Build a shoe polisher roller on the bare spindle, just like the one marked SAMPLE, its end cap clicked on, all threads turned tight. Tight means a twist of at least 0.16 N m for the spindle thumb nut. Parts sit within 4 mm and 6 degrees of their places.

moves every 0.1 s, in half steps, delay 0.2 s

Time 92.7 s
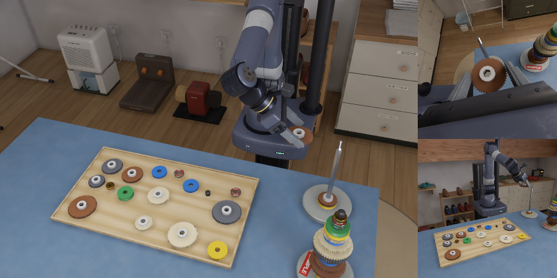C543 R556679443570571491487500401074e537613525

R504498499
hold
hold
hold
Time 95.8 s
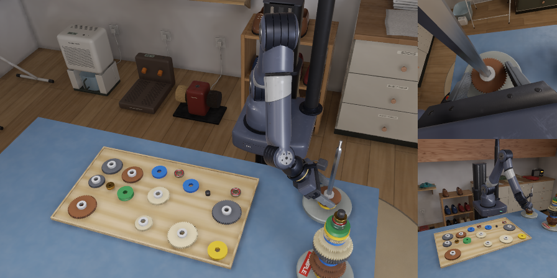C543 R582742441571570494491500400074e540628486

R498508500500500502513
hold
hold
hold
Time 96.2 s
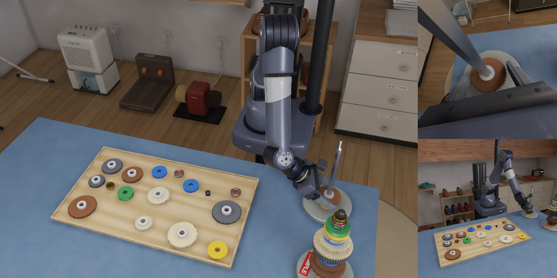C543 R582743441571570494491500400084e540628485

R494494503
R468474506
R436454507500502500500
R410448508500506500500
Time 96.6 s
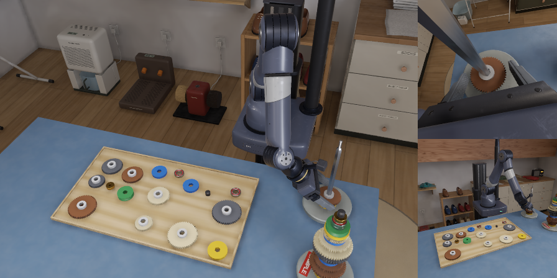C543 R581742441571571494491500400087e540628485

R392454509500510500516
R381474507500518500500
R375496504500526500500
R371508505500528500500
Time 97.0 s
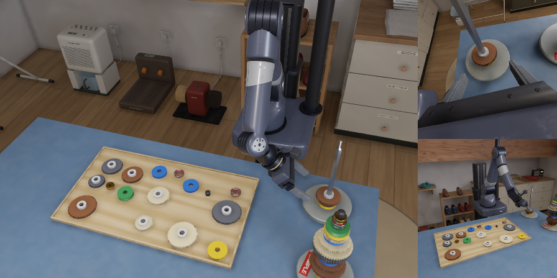C543 R560731442570570489485500401094e532622495

R369512505500530502500
R370510503500530502500
R370510503500530500500
R370510503500530500500
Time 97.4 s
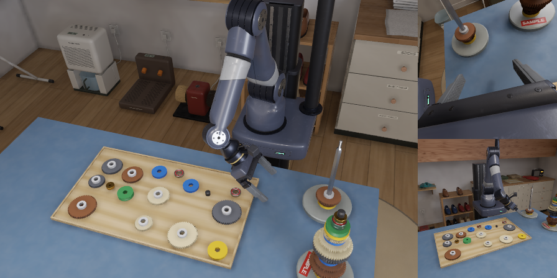C543 R532732443566570474464500407103e520622500

R370510503500530502500
R372508502500530502500
R370510503500530500500
R370510503500530500500
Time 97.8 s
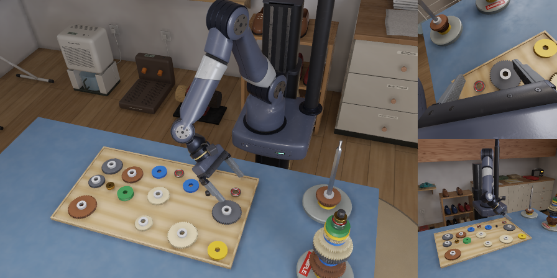C543 R504733443559570460444500417103e508625503

R370510503500530502500
R372508502500530502500
R370508503500532500500
R372508502500532500500
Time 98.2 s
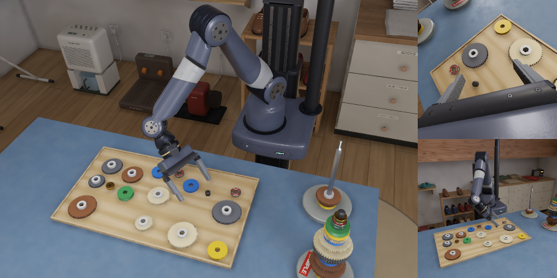C543 R475735444548570448427500432103e496630505

R372508502500530502500
R372508502500530502500
R372508502500530500500
R372508502500530500500
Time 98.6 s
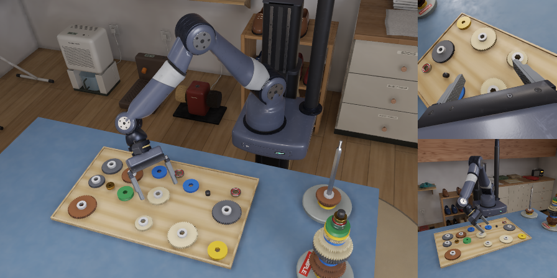C543 R447736445536571439413500450103e484638508

R372508502498532502500
R372508500498532502500
R374508500500530502500
R372508502500530500500
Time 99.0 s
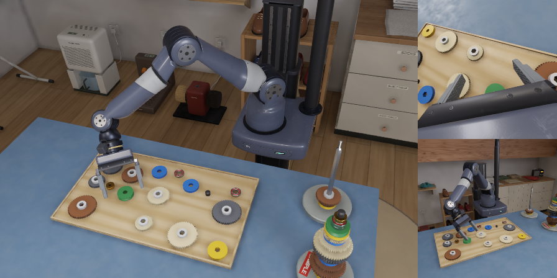C543 R419737446521571432404500471103e474648510

R376508502498530500500
R399506502498526502500
R423504500498520502500
R459502499500512502500
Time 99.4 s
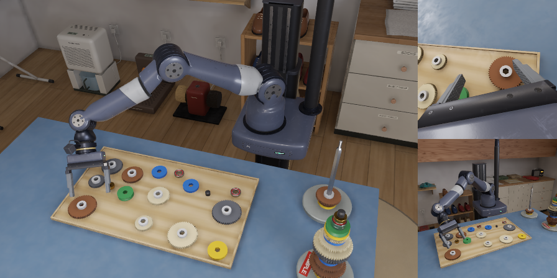C543 R392739446506571430400501492103e463662511

hold
R502500498
hold
R502504498
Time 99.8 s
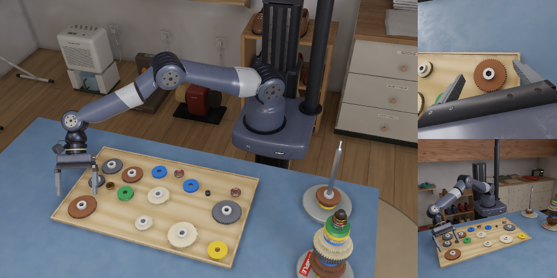C543 R384739446501571430400500499103e460670511

R505524491498500500500
R509544482
R507552484
R505544493
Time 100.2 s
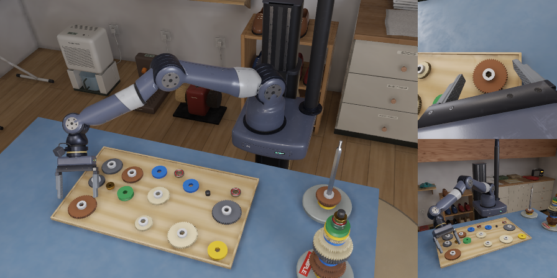C543 R385743445501570429400500499103e460671511

R502532500
R502518500
R502510500
hold
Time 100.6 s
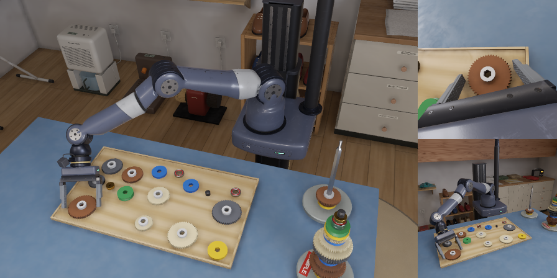C543 R385751443501570429400500499103e458676509

hold
R502504500500500500460
R502504500500500502460
R502504500500500502460
R500504500500500502490
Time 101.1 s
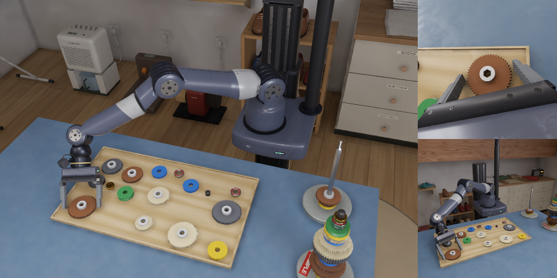C543 R385752443501570429400501499099e458677509

R502482500500500502490
R504444501500500502490
R531420503500496502500
R574426507500490500500
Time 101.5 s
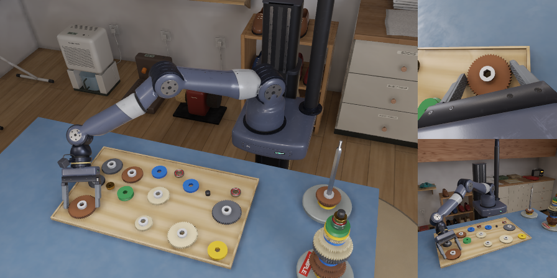C543 R385750443501570429400500499092e458675509

R605438508500486500500
R619450509500484500500
R621458509502482498500
R623460509502482498500
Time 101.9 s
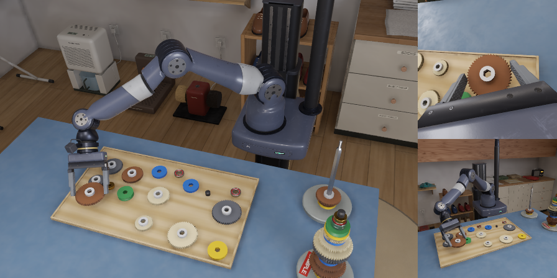C543 R399734444504570429400499493092e468655511

R624460510500482498500
R622460511500482498500
R623460509500482500500
R623460509500482500500
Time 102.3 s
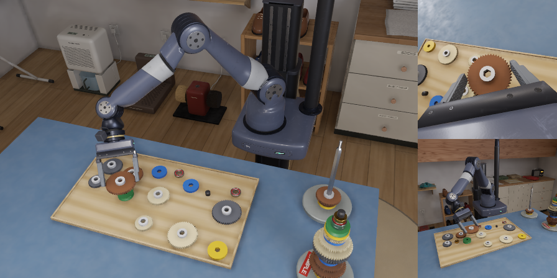C543 R425725446513570430402499481092e483637513

R624460510502482498500
R622460511502482498500
R621460509500482498500
R621460509500482500500
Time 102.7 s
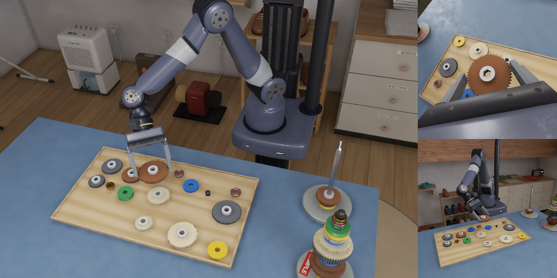C543 R452716448522571433405499469092e500624517

R621460509500484500500
R621458509500484498500
R621458509500482498500
R621460509500482498500
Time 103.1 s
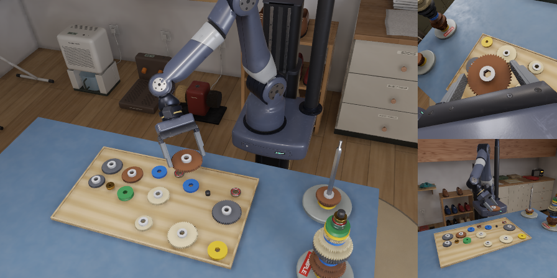C543 R478707449530571436410499457092e519616523

R621460509500482498500
R621458509500482500500
R619460509500482500500
R619460509500482498500
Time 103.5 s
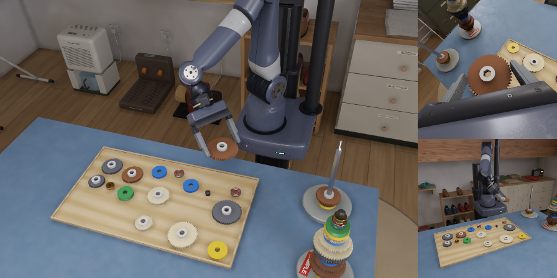C543 R505697451538570440416500446092e537612533

R619458509500484498500
R619458509500484498500
R619458509500482498500
R619458507500482498500
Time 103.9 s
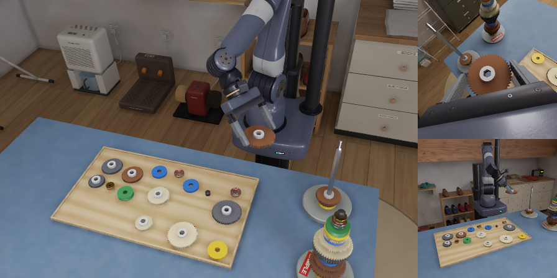C543 R531688453545571445423499436092e550614548

R607462507500484498500
R584470505500488498500
R555480502500492498500
R524490500
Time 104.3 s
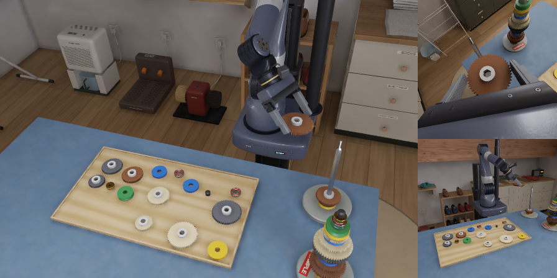C543 R557680455551571451431499427092e548616562

R504498499
hold
hold
R524502477
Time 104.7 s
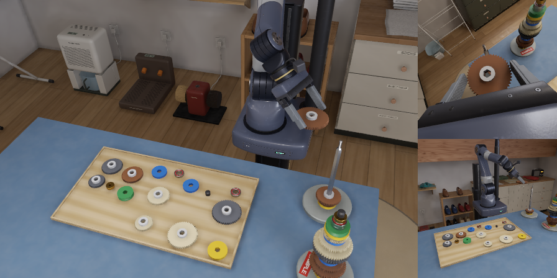C543 R564677455553571453434499425092e545617565

R551504454502500498500
R563504442
R565506442
R552520452
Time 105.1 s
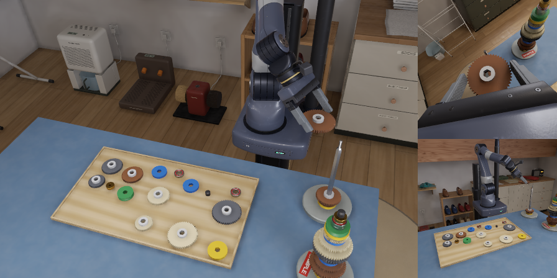C543 R569677451553571453434500425092e542615560

R537536467
R519548482
R503554495
R498558500
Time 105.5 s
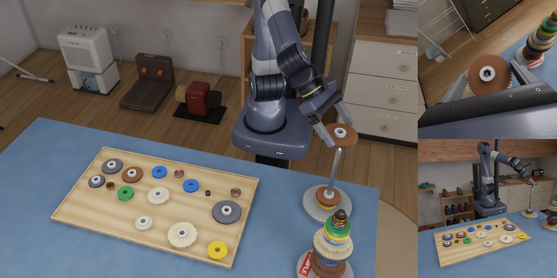C543 R581681440553571454434501425092e540613547

R498562500
R498578500
R498596500
R500610500
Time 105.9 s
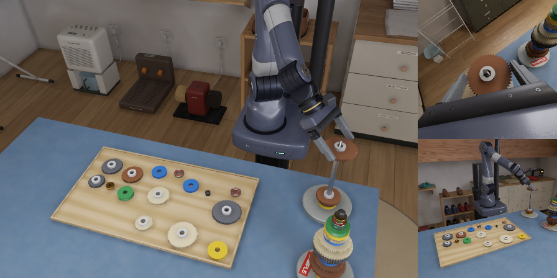C543 R582694440554570454434501425092e540612540

R498612500
R498612500
R498610500
R500592500
